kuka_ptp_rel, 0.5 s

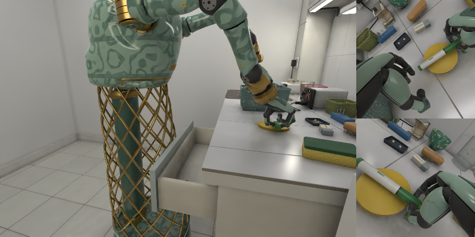R joints 95 15 33 81 25 21 -44, 494 -83 766, 0 25 -97, 100 2 1, 6, tips 15 25 90, 15 51 93, 5 37 53. L joints 111 7 43 90 92 39 -88, 436 31 843, -28 -16 -95, -95 -11 30, 20, tips 13 -16 90, 14 -63 91, 6 -36 62. Torso joints 664. Camera 359 -691 957, -28 92 -28, 96 29 -1

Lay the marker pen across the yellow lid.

R: PTP_REL {A1 -0.01, A2 -0.03, A3 -0.02, A4 -0.05, A5 0.03, A6 -0.04, A7 0.00}
R: GRIP(18.9)
R: SET_thumb({thumb_x -1.1, thumb_y -17.9, thumb_z 2.3})
R: SET_index({index_x -3.2, index_y 22.3, index_z 6.3})
R: SET_middle({middle_x 0.0, middle_y -1.0, middle_z 2.1})
L: PTP_REL {A1 -0.03, A2 0.00, A3 0.01, A4 -0.05, A5 0.03, A6 0.01, A7 -0.05}
